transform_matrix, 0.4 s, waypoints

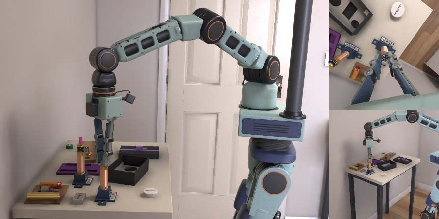R 473 489 127, 0 0 -100, -84 54 0, 18. Base. Camera 104 1507 498, 18 -96 -21, -98 -20 3
matrix: -0.543 -0.840 0.000 0.473 -0.840 0.543 -0.003 0.489 0.003 -0.002 -1.000 0.127; gripper: 0.018
base: 0.000 0.000 0.000

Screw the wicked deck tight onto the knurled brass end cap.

matrix: -0.544 -0.839 0.000 0.473 -0.839 0.544 -0.005 0.489 0.004 -0.003 -1.000 0.127; gripper: 0.031
